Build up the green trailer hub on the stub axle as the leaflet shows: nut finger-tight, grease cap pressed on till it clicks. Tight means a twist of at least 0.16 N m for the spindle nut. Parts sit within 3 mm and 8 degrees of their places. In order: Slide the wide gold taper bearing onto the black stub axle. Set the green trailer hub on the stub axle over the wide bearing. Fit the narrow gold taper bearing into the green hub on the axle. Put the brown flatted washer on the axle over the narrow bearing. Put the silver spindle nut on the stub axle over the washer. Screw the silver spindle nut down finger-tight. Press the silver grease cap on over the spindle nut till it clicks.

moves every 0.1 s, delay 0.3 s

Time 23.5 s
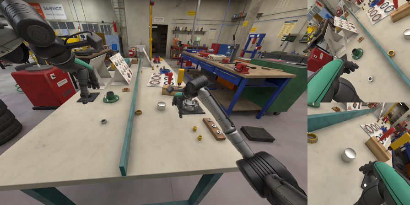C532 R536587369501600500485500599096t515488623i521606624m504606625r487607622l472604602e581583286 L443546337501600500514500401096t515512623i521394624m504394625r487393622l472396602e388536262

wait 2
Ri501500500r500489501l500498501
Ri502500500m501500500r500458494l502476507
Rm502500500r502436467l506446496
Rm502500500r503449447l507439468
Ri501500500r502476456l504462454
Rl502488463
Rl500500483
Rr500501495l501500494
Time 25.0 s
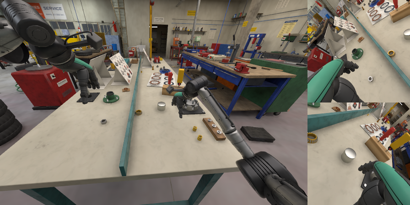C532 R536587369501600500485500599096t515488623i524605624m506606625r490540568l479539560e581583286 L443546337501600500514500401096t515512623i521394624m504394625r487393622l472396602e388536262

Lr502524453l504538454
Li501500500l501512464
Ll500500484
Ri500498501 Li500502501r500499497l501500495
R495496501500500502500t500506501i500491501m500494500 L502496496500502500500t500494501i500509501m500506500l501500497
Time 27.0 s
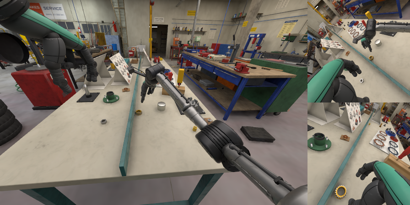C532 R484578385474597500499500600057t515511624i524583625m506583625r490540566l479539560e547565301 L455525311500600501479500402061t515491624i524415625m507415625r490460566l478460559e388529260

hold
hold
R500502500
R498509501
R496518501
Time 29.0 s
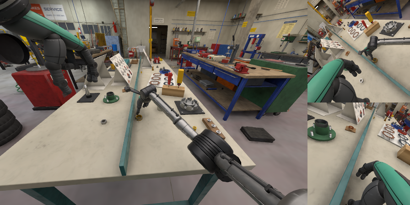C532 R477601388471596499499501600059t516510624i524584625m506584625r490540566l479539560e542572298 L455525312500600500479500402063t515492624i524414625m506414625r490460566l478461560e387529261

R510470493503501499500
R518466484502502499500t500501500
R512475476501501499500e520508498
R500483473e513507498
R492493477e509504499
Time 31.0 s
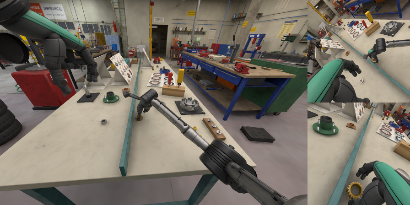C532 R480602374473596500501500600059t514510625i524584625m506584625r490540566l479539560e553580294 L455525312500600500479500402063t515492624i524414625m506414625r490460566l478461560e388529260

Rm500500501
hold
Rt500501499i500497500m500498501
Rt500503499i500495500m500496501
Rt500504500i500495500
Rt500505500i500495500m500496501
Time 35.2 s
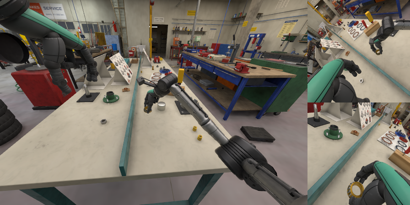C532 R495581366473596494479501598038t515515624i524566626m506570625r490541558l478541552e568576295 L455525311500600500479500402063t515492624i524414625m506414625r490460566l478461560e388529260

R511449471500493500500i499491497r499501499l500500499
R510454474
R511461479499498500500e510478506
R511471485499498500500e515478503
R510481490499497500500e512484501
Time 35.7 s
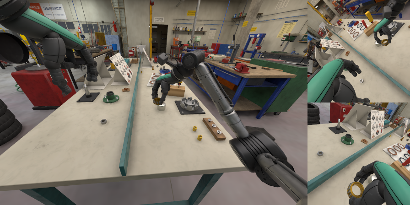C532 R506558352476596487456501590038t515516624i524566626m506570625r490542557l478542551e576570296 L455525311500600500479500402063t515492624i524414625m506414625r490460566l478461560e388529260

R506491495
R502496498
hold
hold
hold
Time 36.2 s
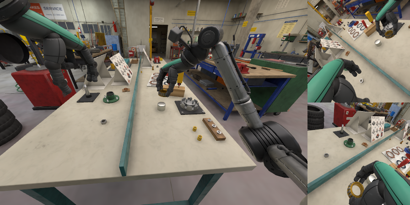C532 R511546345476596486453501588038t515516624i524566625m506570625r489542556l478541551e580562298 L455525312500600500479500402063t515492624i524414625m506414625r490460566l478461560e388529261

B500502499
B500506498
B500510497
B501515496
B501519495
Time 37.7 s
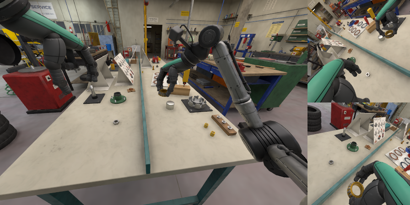C532 R511546345476596486453501588038t515516624i524566625m506570625r489542556l478541551e582562298 L455525311500600500479500402063t515492624i524414625m506414625r490460566l478461560e390529260

B503559483
B503561482
B503564481
B503566480
B503568480
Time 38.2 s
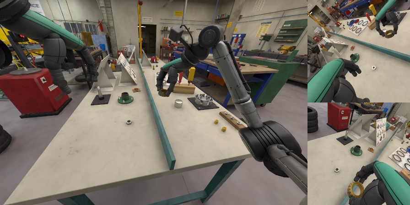C532 R511546345476596486453501588038t515516624i524566625m506570625r489542556l478541551e583562298 L455525312500600500479500402063t515492624i524414625m506414625r490460566l478461560e390529260

B504569480
B504570479
B504571479
B503572478
B504572478
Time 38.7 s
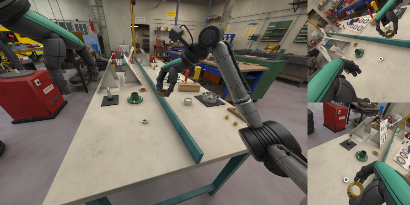C532 R511546345476596486453501588038t515516624i524566625m506570625r489542556l478541551e580562298 L455525312500600500479500402063t515492624i524414625m506414625r490460566l478461560e388529261

B504572478
B504572479
B503572479
B504571479
B504570479
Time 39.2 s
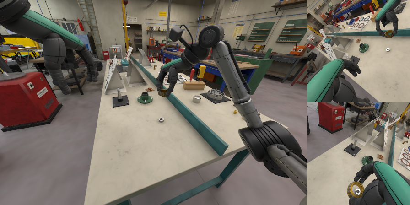C532 R511546345476596486453501588038t515516624i524566625m506570625r489542556l478541551e583562299 L455525312500600500479500402063t515492624i524414625m506414625r490460566l478461560e391529260

B504569479
B503567480
B503565480
B503563481
B503562481
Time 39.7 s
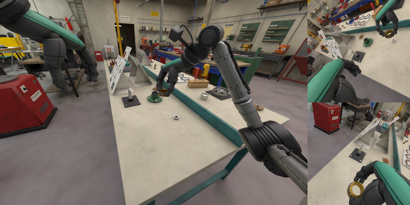C532 R511546345476596486453502588038t515516624i524566625m506570625r489542556l478541551e583562299 L455525312500600500479500402063t515492624i524414625m506414625r490460566l478461560e391529260

B503559483
B503556483
B502553484
B502550485
B502547487
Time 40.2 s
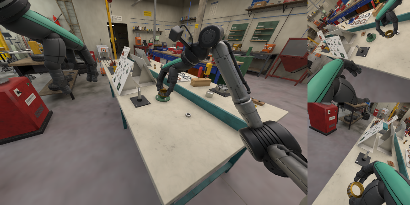C532 R511546345476596486453502588038t515516624i524566625m506570625r489542556l478541551e583562299 L455525312500600500479500402063t515492624i524414625m506414625r490460566l478461560e391529260

B502543487
B502540488
B502535489
B501532491
B501527492
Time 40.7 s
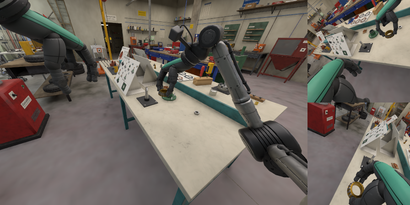C532 R511546345476596486453502588038t515516624i524566625m506570625r489542556l478541551e581562298 L455525311500600500479500402063t515492624i524414625m506414625r490460566l478461560e388529260

Rt501519497i498491498r500501500 B501524493
B501519494
B500515496
R501500500 B500510497
Rm501490496 B500506498
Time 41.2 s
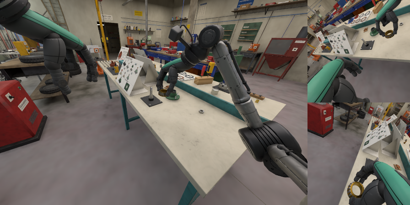C532 R511546345476596486453502588038t515516624i524566625m506570625r490543556l478541551e581562298 L455525312500600500479500402063t515492624i524414625m506414625r490460566l478461560e389529260

hold
B502502499
B506503496
B509506494
B512509491
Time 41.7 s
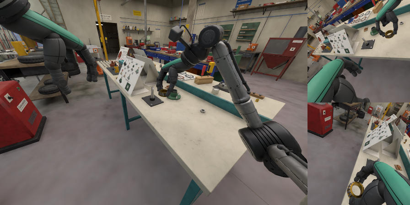C532 R511546345476596486453502588038t515515625i523566626m507569625r490543556l478541551e580562298 L455525312500600500479500402063t515492624i524414625m506414625r490460566l478461560e388529260

B515512490
B519514487
B521516485
B524517483
Rm499492497 B527519481
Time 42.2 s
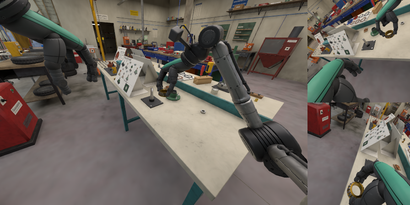C532 R511546345476596486453501588038t515515625i523566626m507569625r490543556l478541551e581562297 L455525312500600500479500402063t515492624i524414625m506414625r490460566l478461560e388529259

B530521480
B532523478
B534525477
B536526475
B538528473
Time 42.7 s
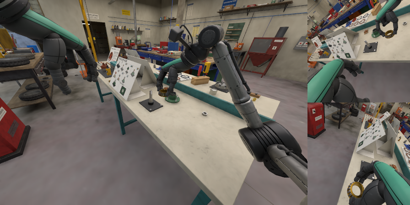C532 R511546345476596486453501588038t515515625i523566626m506569625r490543556l478541551e580562298 L455525312500600500479500402063t515492624i524414625m506414625r490460566l478461560e388529261

B540529472
B542530471
B543530470
B544531470
B544532469
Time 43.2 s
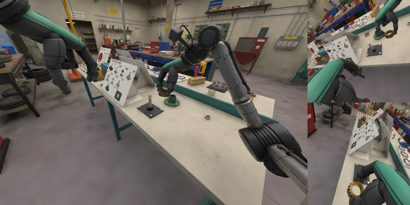C532 R511546345476596486453501588038t515515625i523566626m506569625r490543556l478541551e581562297 L455525312500600500479500402063t515492624i524414625m506414625r490460566l478461560e389529258

B545532469
B546532468
B546532469
B545532469
B545532469
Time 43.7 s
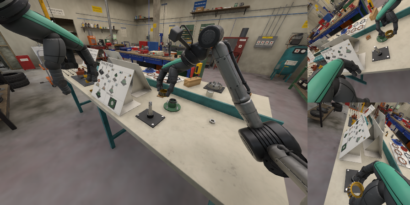C532 R511546345476596486453501588038t515515625i523566626m506569625r490543556l478541551e582562297 L455525312500600500479500402063t515492624i524414625m506414625r490460566l478461560e389529257

B545532469
B544531469
B542530470
B541529472
B540529473
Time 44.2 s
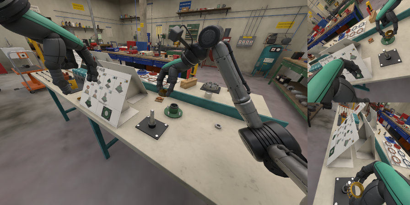C532 R511546345476596486453501588038t515515625i523566626m506569625r490543556l478541551e581562297 L455525312500600500479500402063t515492624i524414625m506414625r490460566l478461560e389529257

B538527474
B536526475
B533524477
B531523478
B529521480
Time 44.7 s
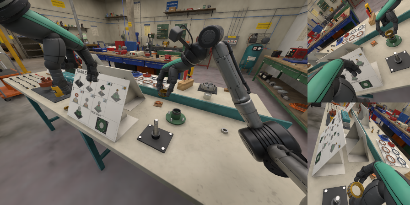C532 R511546345476596486453502588038t515515625i523566626m506569625r490543556l478541551e581562297 L455525311500600500479500402063t515492624i524414625m506414625r490460566l478461560e389529258

B526519481
B523517484
B520515486
B518513488
B515511489
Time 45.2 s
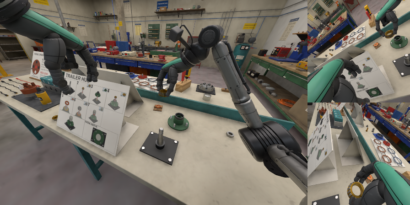C532 R511546345476596486453502588038t515515625i523566626m506569625r490543556l478541551e581562297 L455525311500600500479500402063t515492624i524414625m506414625r490460566l478461560e389529258

B512508492
B508506494
B504503497
hold
R501498498501500500500
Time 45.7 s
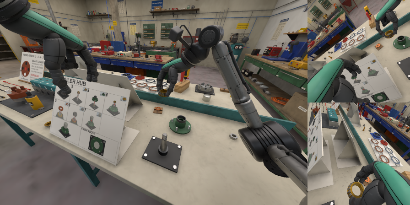C532 R511546345476596486453502588038t515515625i523566626m506569625r490543556l478541551e581562297 L455525311500600500479500402063t515492624i524414625m506414625r490460566l478461560e388529260

hold
hold
hold
R494502493500502500500e505499498
R487506484500505500500e508498497
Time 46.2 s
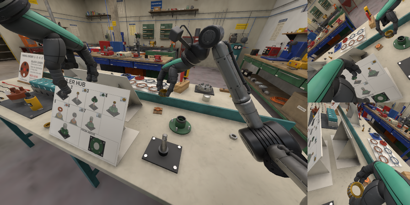C532 R511546345476596486453501588038t515515625i523566626m506569625r490543556l478541551e580562298 L455525312500600500479500402063t515492624i524414625m506414625r490460566l478461560e388529261

R476513479501509500500e502503498
R468522480501512500500e493510500
R468534483500512500500e491517498
R475543487500508501500
R494546488500499501500
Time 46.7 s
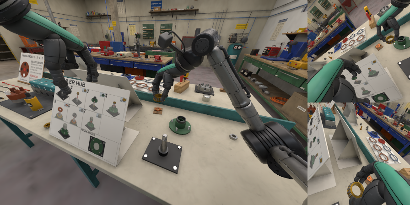C532 R502551339475596490463500593038t514515625i523566626m506569625r490543556l478541551e581563297 L455525312500600500479500402063t515492624i524414625m506414625r490460566l478461560e388529261

R513542486500490500500
R528524478500484500500
R532506470500481500500
R530495467500482500500
R525494468500485500500
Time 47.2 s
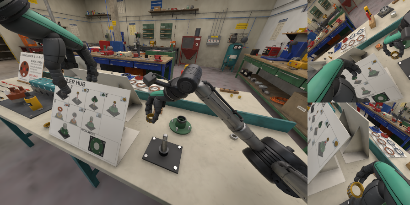C532 R500570332475596489461500592038t514515625i523566626m506569625r490543556l478541551e585573291 L455525311500600500479500402063t515492624i524414625m506414625r490460566l478461560e388529260

R517499477499490500500
R510505487499494500500
R505505495
R502502498
hold
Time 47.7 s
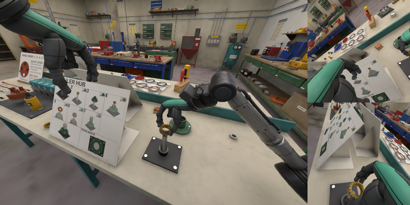C532 R512571318478596484440500580038t514515625i523566626m506569625r490543556l478541551e600574279 L455525312500600500479500402063t515492624i524414625m506414625r490460566l478461560e388529261

hold
R498504501
R496509502
R496511501
R498509501
R500509500
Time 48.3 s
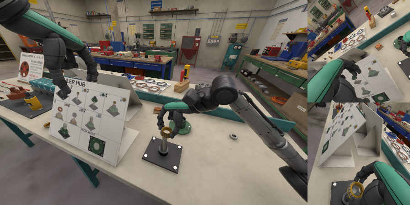C532 R513573317478596483439500579038t514515625i523566626m506569625r490543556l478541551e602575277 L455525311500600500479500402063t515492624i524414625m506414625r490460566l478461560e388529261

R500512500
R500517499
R500522500
R501524500
R501524500
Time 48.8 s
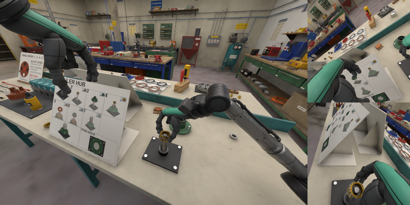C532 R512579317478596483439500579038t514515625i523566626m506569625r490543556l478541551e602577275 L455525311500600500479500402063t515492624i524414625m506414625r490460566l478461560e388529260

R500520499
R500517499
R500515500
R500515500
R500513500
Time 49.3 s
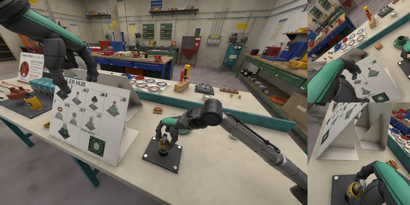C532 R512590317478596483439500579038t514515625i523566626m506569625r490543556l478541551e605580269 L455525311500600500479500402063t515492624i524414625m506414625r490460566l478461560e388529260

R500510500
hold
R500502500
R500501500500500499500
hold
